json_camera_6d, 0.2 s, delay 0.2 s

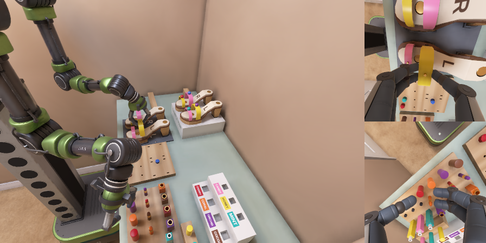R -193 293 555, -5 76 65, 32 -60 73, 28, tips 0 -24 129, 12 22 130, -12 22 131. L -227 1 925, -5 77 64, 96 -15 24, 21, tips 0 19 144, 12 -19 146, -12 -19 146. Base. Camera 1539, 5 -76 -64
{"right": {"position": [-0.193, 0.293, 0.555], "rotation": [-0.946, -0.247, 0.211, 0.320, -0.600, 0.733], "gripper": 0.028, "thumb": [0.000, -0.024, 0.129], "index": [0.012, 0.022, 0.130], "middle": [-0.012, 0.022, 0.131]}, "left": {"position": [-0.227, 0.001, 0.925], "rotation": [-0.282, -0.624, 0.729, 0.958, -0.148, 0.244], "gripper": 0.021, "thumb": [0.000, 0.019, 0.144], "index": [0.012, -0.019, 0.146], "middle": [-0.012, -0.019, 0.146]}, "base": [0.000, 0.000, 0.000]}

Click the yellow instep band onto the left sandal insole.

{"right": {"position": [-0.193, 0.293, 0.555], "rotation": [-0.946, -0.248, 0.211, 0.320, -0.599, 0.733], "gripper": 0.028, "thumb": [0.000, -0.024, 0.129], "index": [0.012, 0.022, 0.130], "middle": [-0.012, 0.022, 0.131]}, "left": {"position": [-0.227, 0.004, 0.931], "rotation": [-0.277, -0.628, 0.727, 0.959, -0.139, 0.246], "gripper": 0.006, "thumb": [0.000, 0.004, 0.138], "index": [0.012, -0.007, 0.142], "middle": [-0.012, -0.006, 0.142]}, "base": [0.000, 0.000, 0.000]}
